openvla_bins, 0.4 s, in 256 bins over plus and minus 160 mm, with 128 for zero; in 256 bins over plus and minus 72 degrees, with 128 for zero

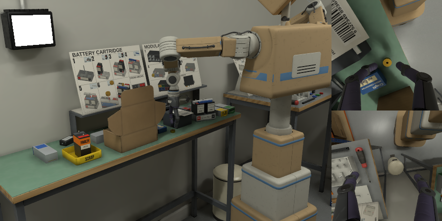R 711 -194 2105, 2 96 28, -85 16 -49, 126, tips 0 -74 146, 0 74 147. L 42 67 1724, 2 96 29, 30 27 -92, 43, tips 0 30 146, 0 -29 146. Base. Camera 602, -2 -96 -28

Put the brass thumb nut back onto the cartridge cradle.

128 128 128 128 128 128 255 128 128 128 128 128 128 124 142 130 128 128 128 67 128 125 129 128 132 128 128 128 128
